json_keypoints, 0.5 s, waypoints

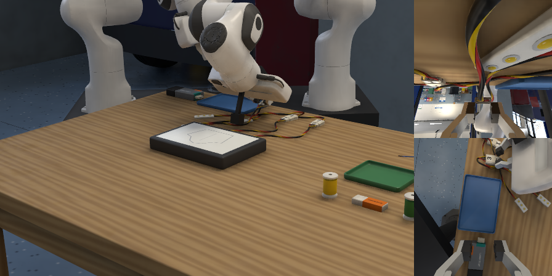R 378 -20 136, 27 32 -91, 83 -55 5, 30. L 523 107 46, -59 42 -69, -58 -82 0, 20. Camera 2221 7 520, -95 -2 -32, -1 100 -3
{"right": {"points": [345.5, -59.1, 244.8, 357.5, -6.4, 134.8, 398.8, -33.9, 137.3]}, "left": {"points": [593.4, 57.3, 128.8, 511.4, 90.9, 45.5, 534.3, 123.4, 45.6]}}

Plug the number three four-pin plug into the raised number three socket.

{"right": {"points": [345.9, -59.0, 244.7, 357.8, -6.3, 134.7, 399.1, -33.9, 137.2]}, "left": {"points": [625.6, 63.9, 108.4, 545.2, 97.4, 25.2, 555.1, 115.1, 25.2]}}
